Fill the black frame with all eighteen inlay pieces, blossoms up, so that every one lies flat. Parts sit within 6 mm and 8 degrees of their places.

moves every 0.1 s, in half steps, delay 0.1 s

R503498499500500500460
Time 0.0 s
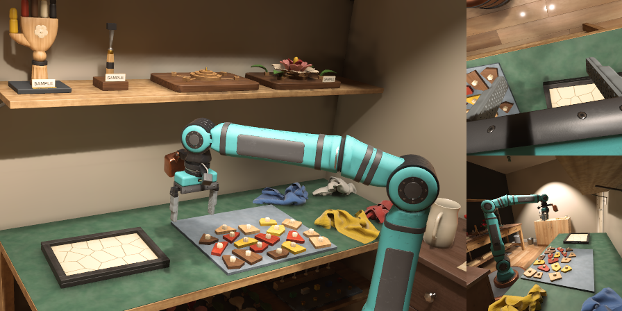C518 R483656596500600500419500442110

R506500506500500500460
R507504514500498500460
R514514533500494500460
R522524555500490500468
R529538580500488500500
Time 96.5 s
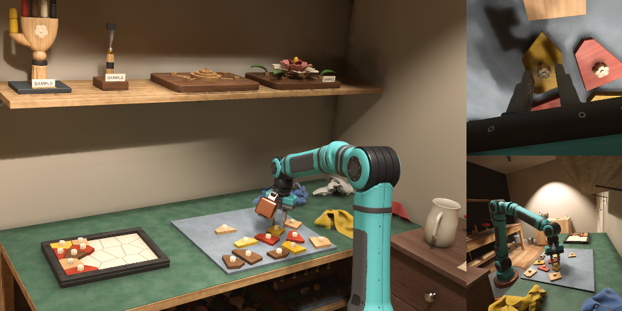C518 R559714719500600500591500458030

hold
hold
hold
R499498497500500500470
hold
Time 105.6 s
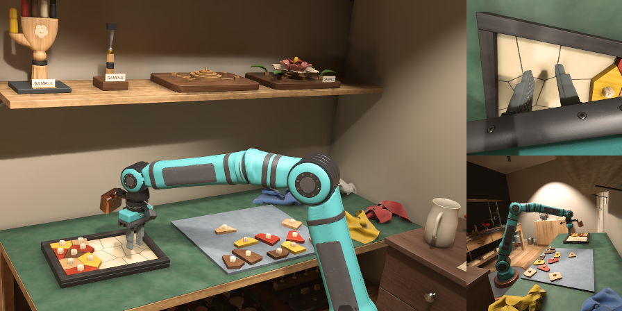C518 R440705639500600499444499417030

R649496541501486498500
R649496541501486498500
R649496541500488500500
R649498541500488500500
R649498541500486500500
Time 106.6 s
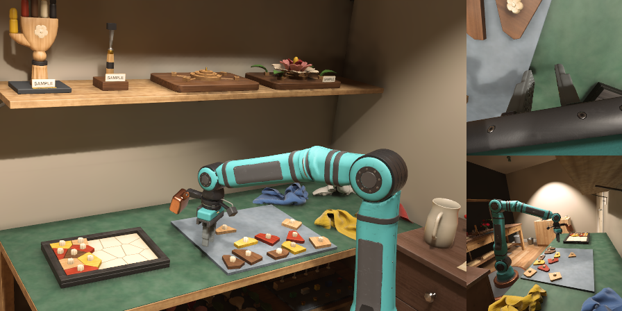C518 R498705655500600500460500408030

R648498540500486500500
R647496542501486498500
R648498543501488498500
R648500543501488498500
R643502540501488498500
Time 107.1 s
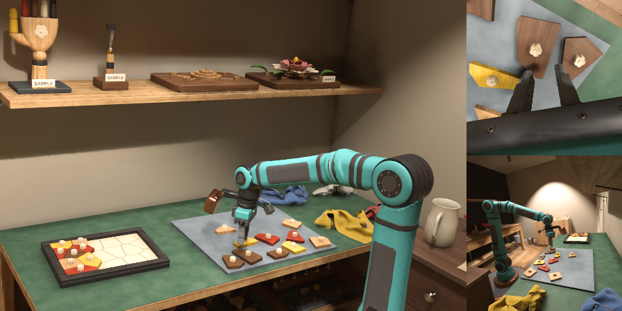C518 R527705663499600499469499405030

R631504537501488498500
R613508532501488498500
R591510525501490498500
R566514519
R545514512
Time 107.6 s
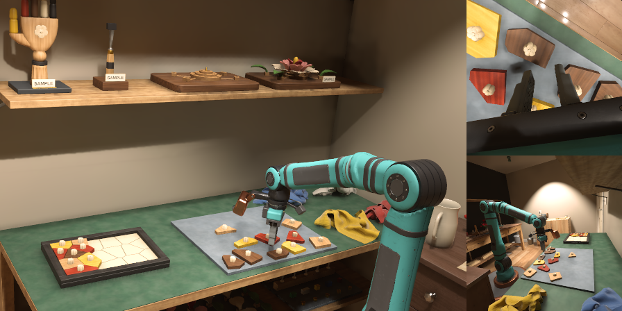C518 R551706670500600499477499403030

R529516507
R515518503
R507516500
hold
hold
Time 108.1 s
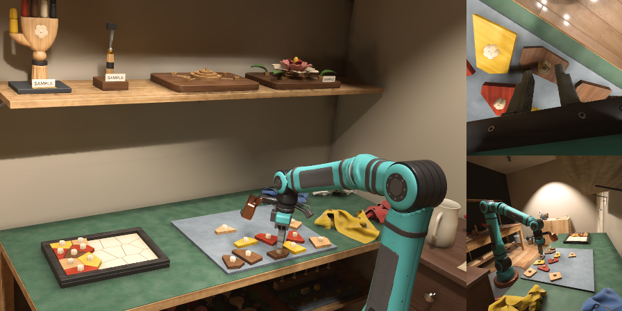C518 R557710672500600499478500402030

hold
hold
hold
hold
R498500499
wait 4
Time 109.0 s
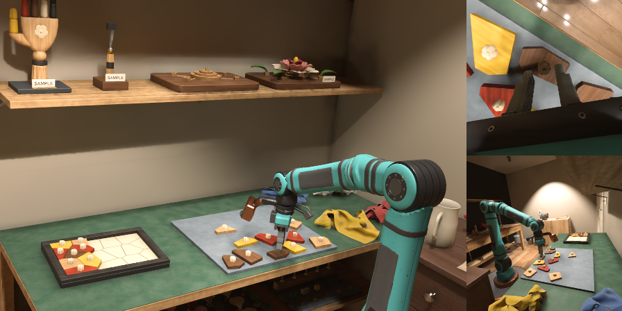C518 R557711672500600500478500402030

R501508498
R501516498
R501524498
R501522498
R501518498
R501512498
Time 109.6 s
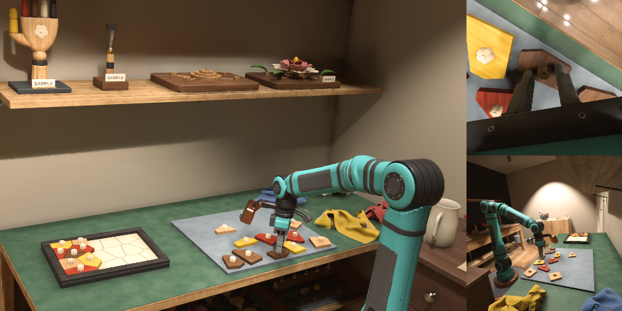C518 R557714672500600500478500402030

hold
hold
hold
R499498497502500501470
hold
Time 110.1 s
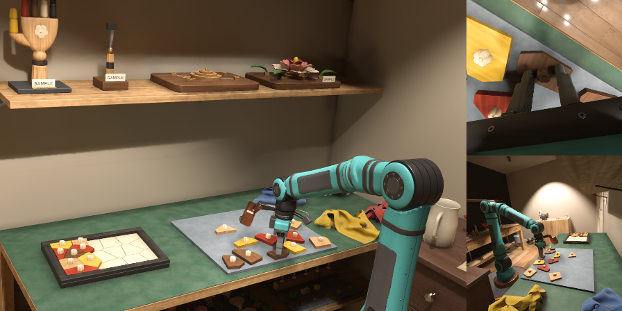C518 R557716672500600500478500402030

hold
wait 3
R501486498
R500472500
R489456498500502500500
R476446497500508500500
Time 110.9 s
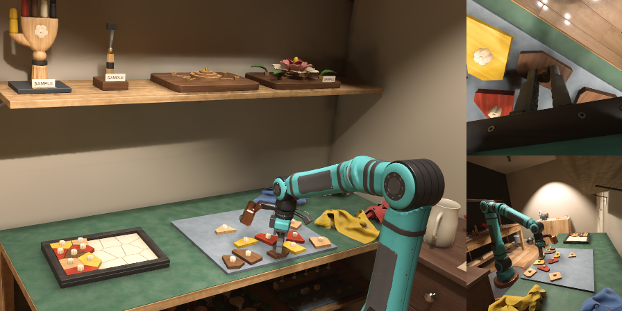C518 R557714672500600500478500402017

R449444494500516500500
R423446491500526500500
R392458487500534500500
R371468486500542500500
R358480485499546502500
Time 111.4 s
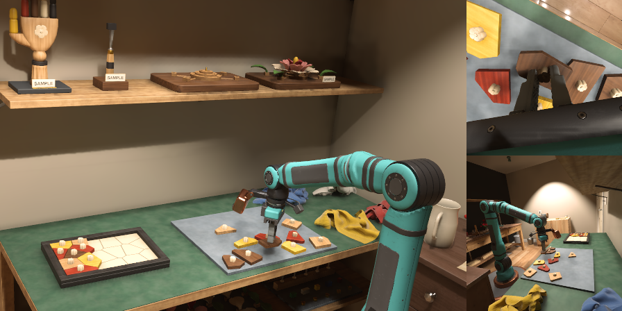C518 R546705671500600500467500406017

R353486484499548502500
R350492485499548502500
R349494484499548502500
R349498484499548502500
R352498483502548501500
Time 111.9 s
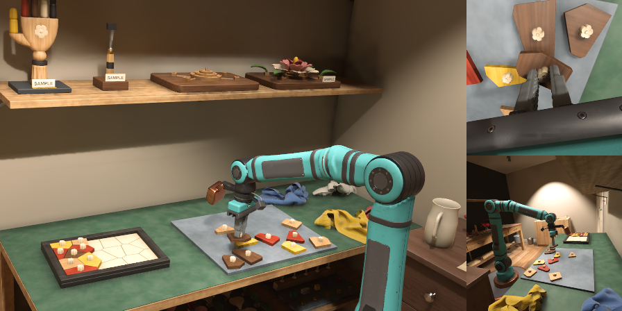C518 R518702668501600500439500421017

R352498483502548501500
R352498483502548501500
R350498485499548502500
R350498485499548502500
R350498485499548502500
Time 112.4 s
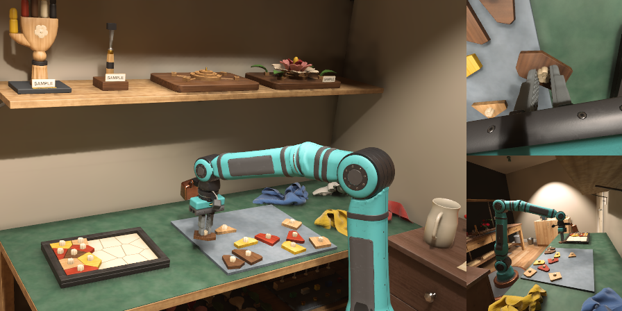C518 R488702666501600500416501445017

R352498483499548502500
R352498486502548501500
R352498486500548500500
R353498484500548500500
R353498484499548502500
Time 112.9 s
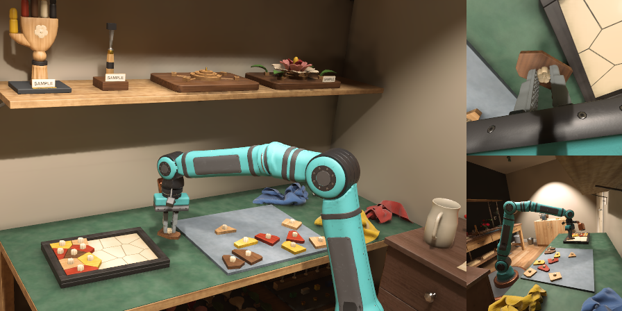C518 R459702663501600500403501475017

R353498484501548503500
R352498486501548503500
R352498486502548501500
R355502485500548500500
R364506486499544502500
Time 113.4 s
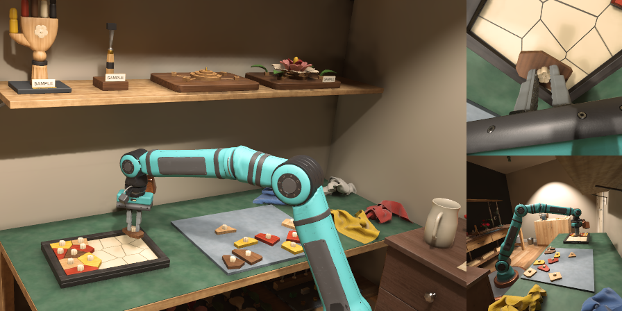C518 R429702660500600500400500508017

R378510486499540502500
R399514490499534502500
R423518491500530500500
R447522494
R467524496
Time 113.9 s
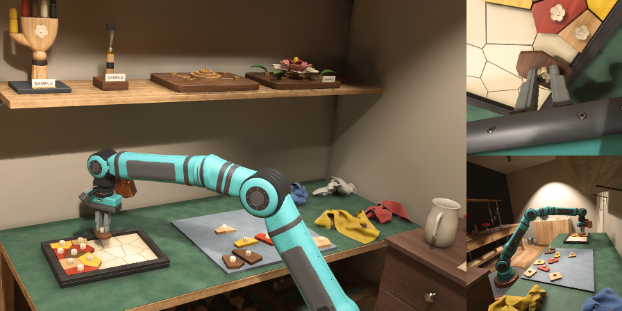C518 R406705658500600500406500534017

R482524498
R494520498
hold
R501506498
hold
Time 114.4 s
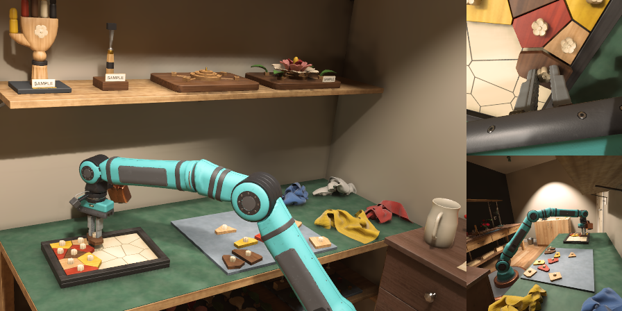C518 R401710658501600500408501538017

hold
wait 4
R504496500
hold
R504494500
hold
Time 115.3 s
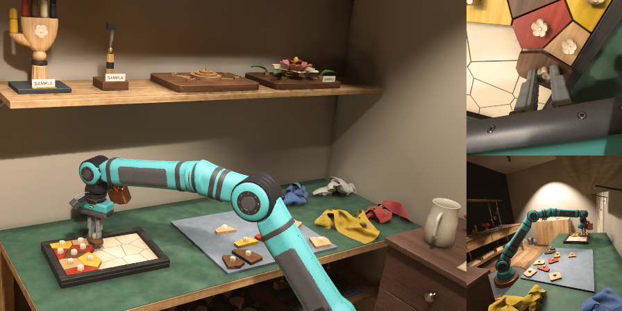C518 R401710658501600500408500538017

hold
hold
R502500501
R502504501
R502510501
R503514499
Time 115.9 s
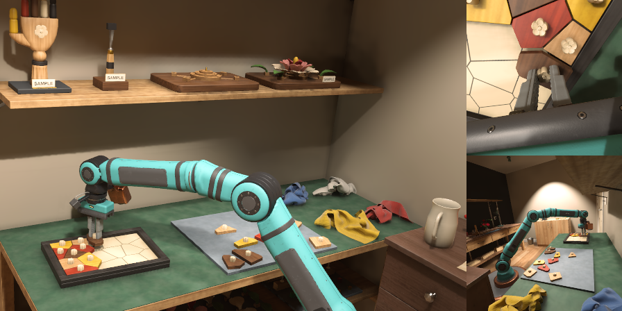C518 R401711658501600500408500538017

R503514499
R503514499
R503510499
R503506499
R503502499
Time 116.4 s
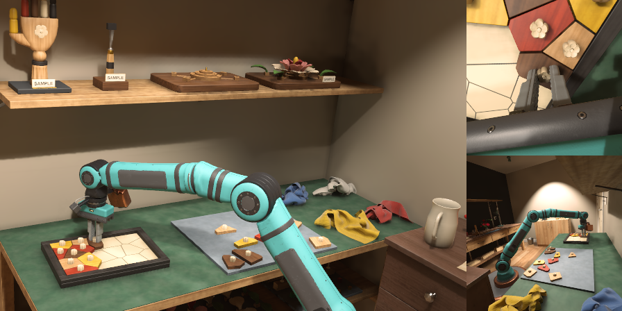C518 R401714658501600500408501538017

hold
hold
R503498499499500502513
hold
hold
hold
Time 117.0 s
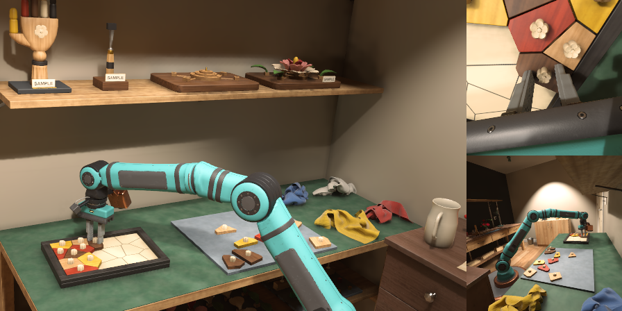C518 R402714658500600500408500538030

R503494499
R503484499
R504472500
R513462501
R528458504500498500500
R554460508500496500500
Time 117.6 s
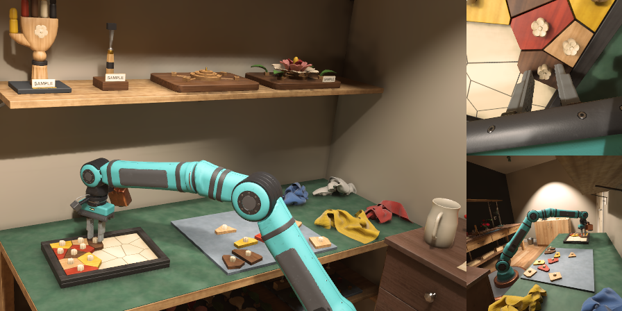C518 R402712658500600500408500538030

R582464512500494500500
R611472519502490501500
R634480521500488500500
R647486523500486500500
R653490524500486500500
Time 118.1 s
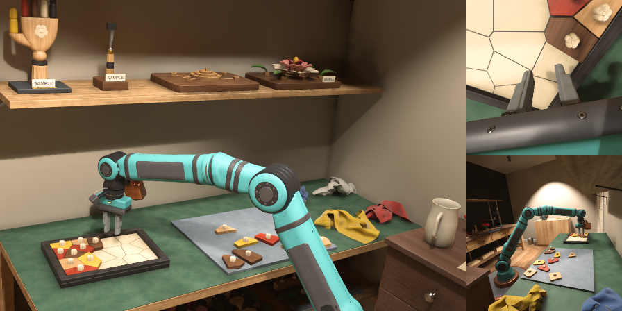C518 R417706661500600500406500534030

R653492524501486498500
R655494526501486498500
R653496524501486498500
R655498526500486500500
R654498523500486500500
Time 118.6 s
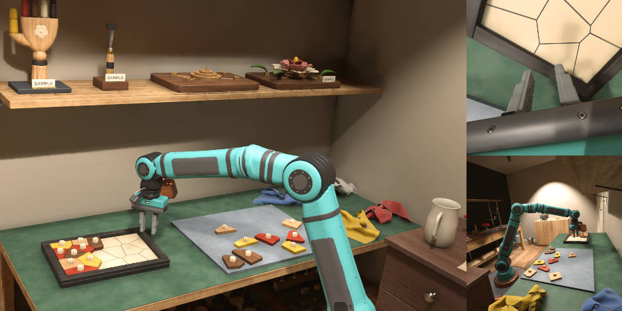C518 R447705666500600500403500525030

R653496524500488500500
R655496526501488498500
R655496526501486498500
R656498524501486498500
R654498523500486500500
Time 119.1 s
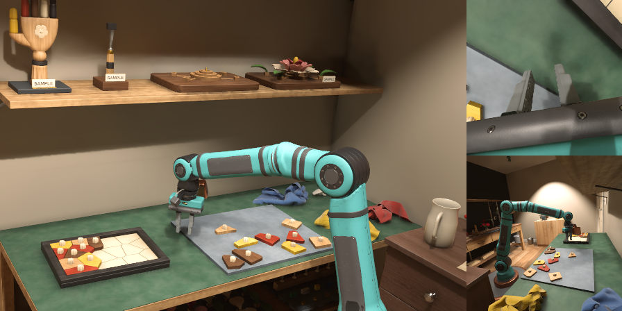C518 R477705671500600500401500516030

R653498524500486500500
R653496524500486500500
R653496524501486498500
R653496524501486498500
R653498524501486498500
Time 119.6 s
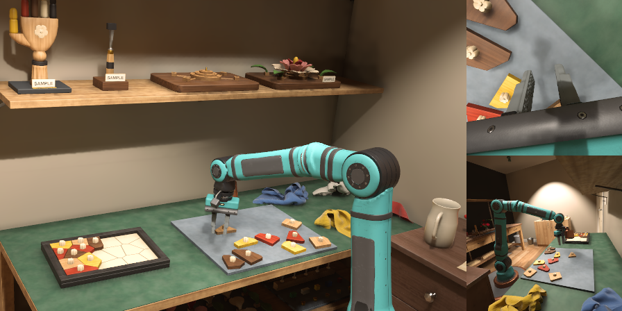C518 R507705675499600499400499506030

R653498524501486498500
R653498524501488498500
R653498524501488498500
R653500524501486498500
R651500523501486498500
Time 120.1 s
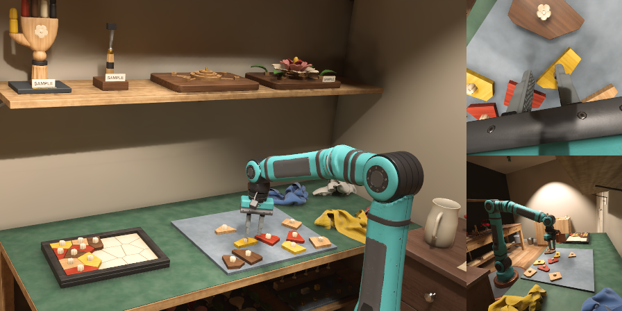C518 R536705680500600500400500497030

R642504522501488498500
R627504520500488500500
R603510516500490500500
R581510514501492498500
R557514508
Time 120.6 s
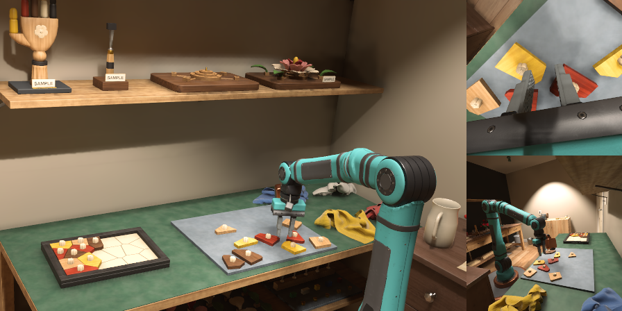C518 R563706685499600499401499489030

R537516505
R521518501
R509518501
R503512499
R501506498
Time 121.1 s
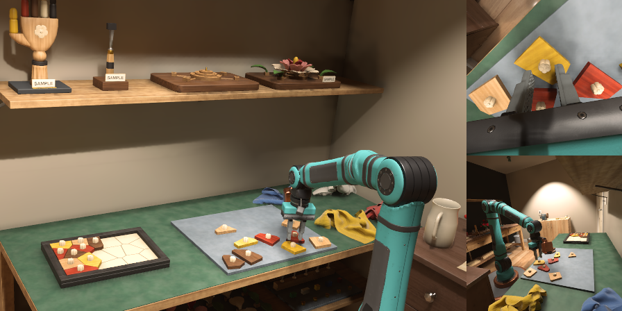C518 R571710686500600500401500487030

hold
hold
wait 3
R498498496
hold
hold
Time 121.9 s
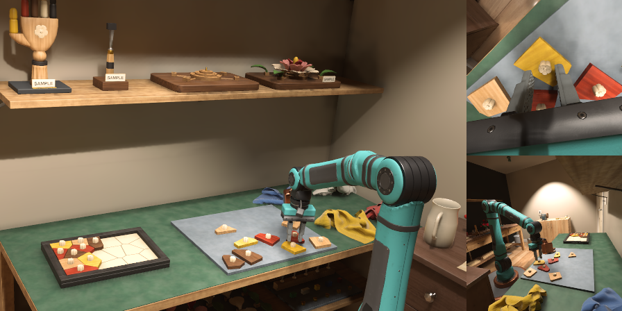C518 R571711686500600500401500487030

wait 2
R500508500
R498518499
R498524499
R498524499
R500518500
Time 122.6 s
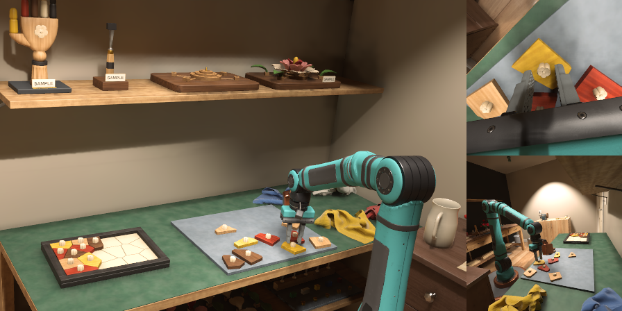C518 R570713686500600500401500487030

R500512500
hold
hold
hold
R501498498500498500470
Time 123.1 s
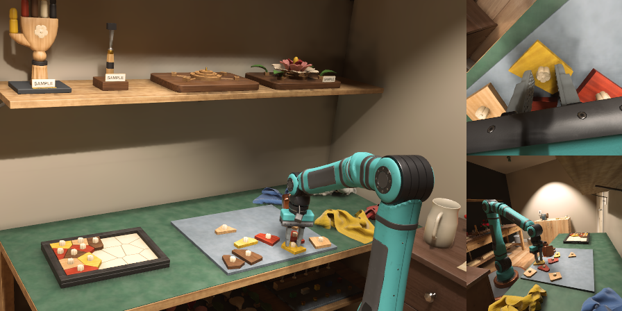C518 R570716686500600500401500487030

hold
hold
hold
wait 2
R499486497
R498474496
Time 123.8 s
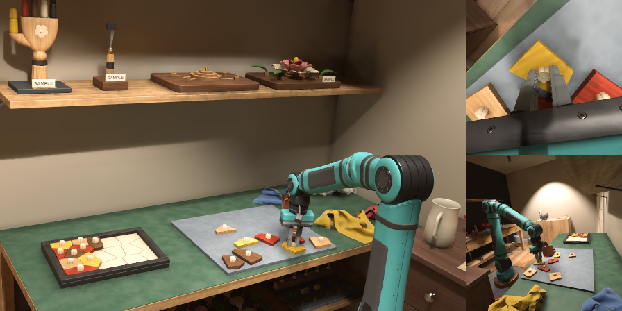C518 R570716686500600500401500486017

R489456495
R477446492
R450442485
R427446477
R399456468
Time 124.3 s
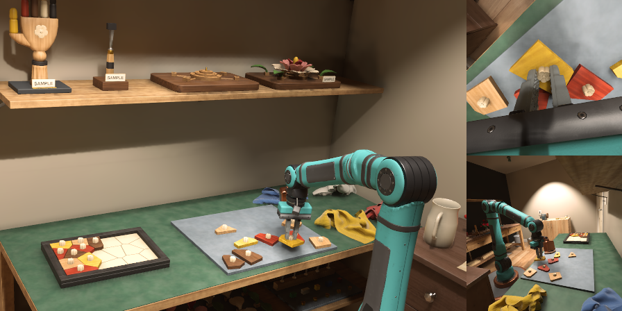C518 R566708685500600500401500486017

R379468463499498502500
R365478459
R359486457
R357492456499498502500
R357496456
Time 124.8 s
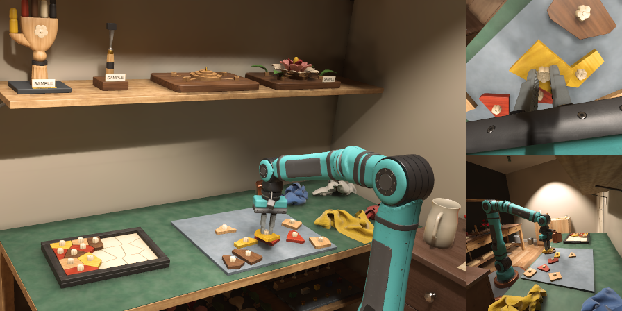C518 R542702678501600500401500485017

R357498456
R357498456501498503500
R357498456501496503500
R357498456
R358498459
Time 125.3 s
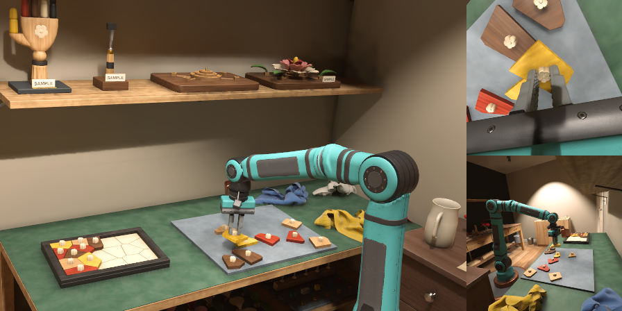C518 R514702670500600500401500483017

R358500459500498500500
R358498459
R357498456499498502500
R359498457499498502500
R359498457499498502500
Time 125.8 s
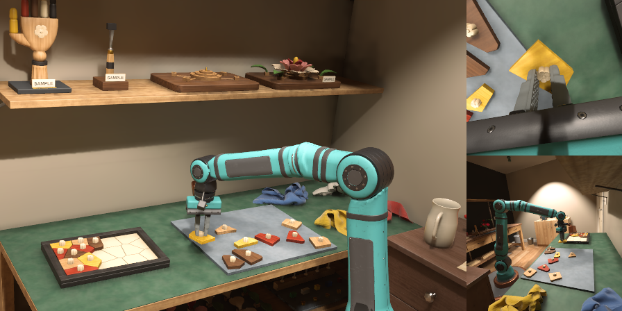C518 R486702662500600500402501482017

R359498457
R359498457499498502500
R359498457499498502500
R361498458499496502500
R361498458
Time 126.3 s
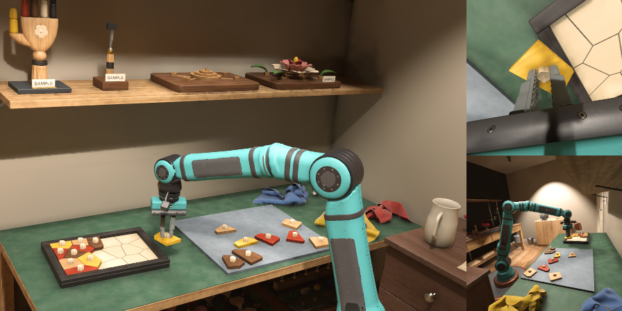C518 R458702654500600500402500480017

R361498458499494502500
R361500458
R361502458
R371506460
R385510464
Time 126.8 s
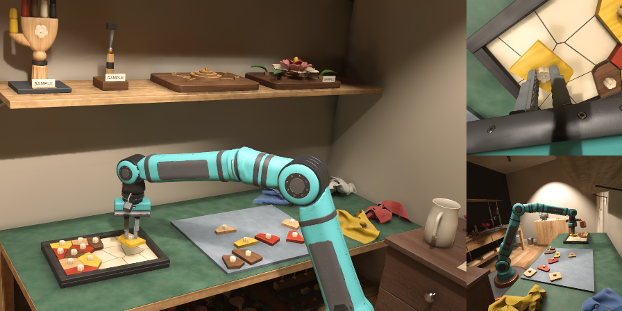C518 R430702646500600500403500477017

R407514471
R426518479
R449522484
R467524488
R484522495
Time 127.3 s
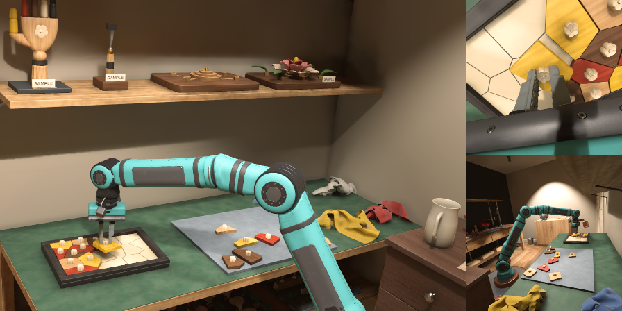C518 R413706641500600500403500477017

R494520498
R500514500
hold
hold
hold
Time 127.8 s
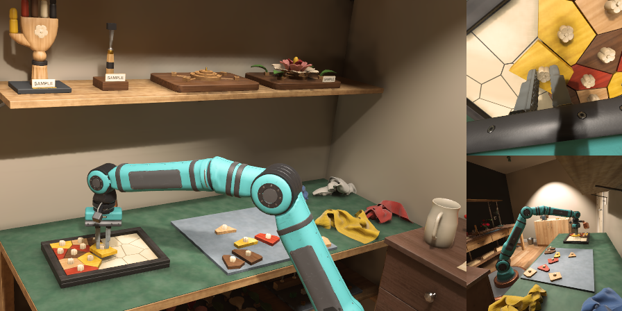C518 R411710641500600500403500477017

hold
hold
hold
R504496500
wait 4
R503498499
R503502499
R503508499
R502514501
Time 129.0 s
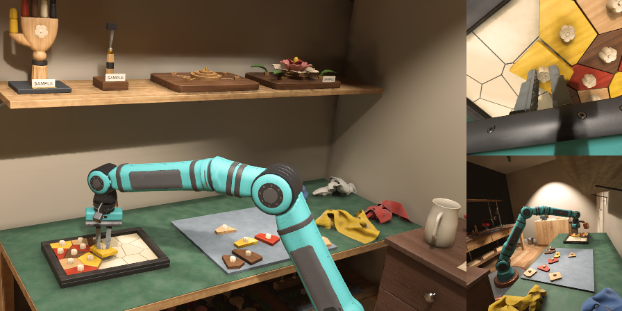C518 R412710641500600500403500477017

R502514501
R502514501
R503510499
R503508499
hold
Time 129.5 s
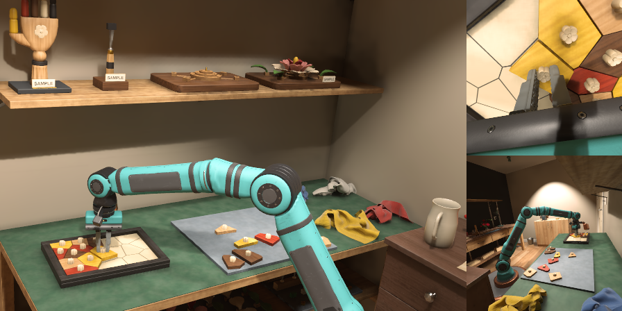C518 R412713641500600500403500477017

hold
hold
R503498499500500500513
hold
hold
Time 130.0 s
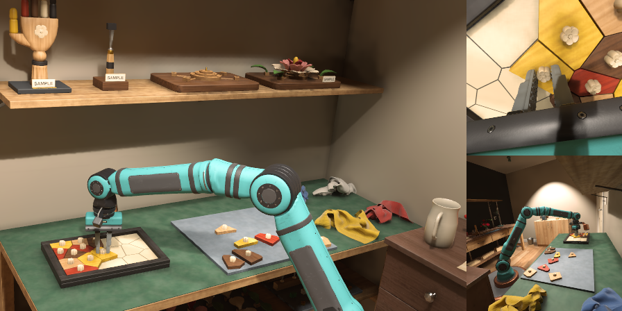C518 R412714641500600500403500477030

hold
R503494499
R503482499
R504470500
R513462501502498501500
R527460503
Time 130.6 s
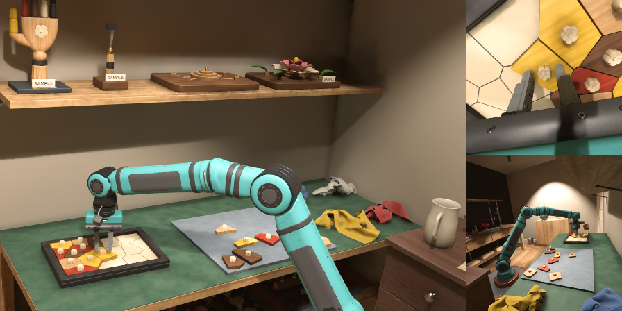C518 R412712641500600500403500477030

R552462507500494500500
R578466515500490500500
R609472520500486500500
R630480524500484500500
R641486524500484500500
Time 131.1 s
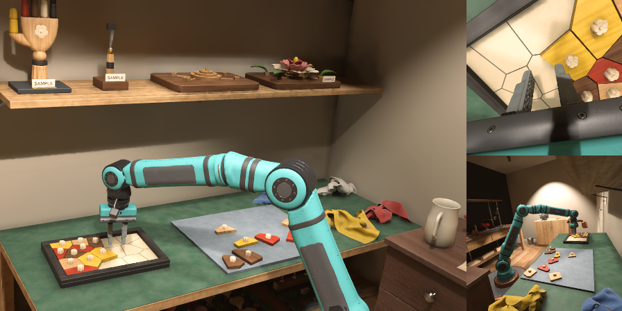C518 R425706643500600500404500472030

R647490526500482500500
R647492526500482500500
R649494527500482500500
R651496528501482498500
R649496527501482498500
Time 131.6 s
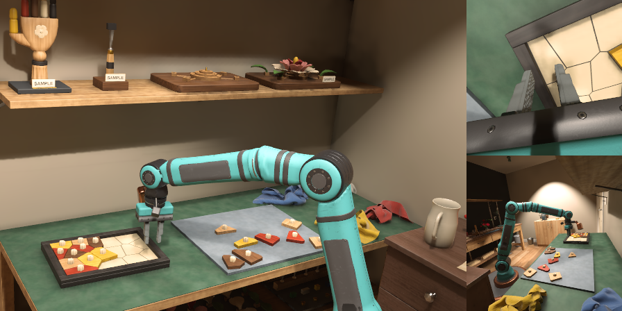C518 R453705648499600500408499461030

R649498527501482498500
R650498525500482500500
R649498527500482500500
R649496527500482500500
R649496527501482498500
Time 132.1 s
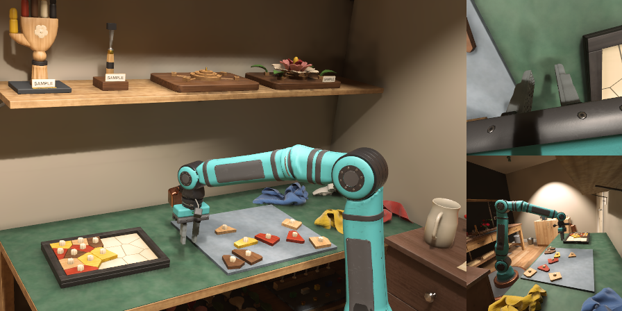C518 R482705654499600500414499450030

R649498527501482498500
R649498527501482498500
R647500526500482500500
R639502525500484500500
R625506521500486500500
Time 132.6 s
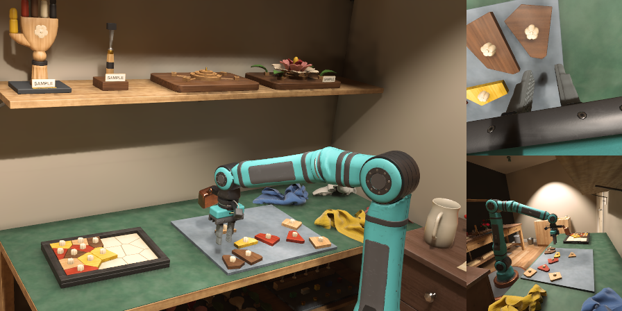C518 R511705659500600500421499439030

R601510517501488498500
R580512513501490498500
R556514510501492498500
R537516505
R521518501
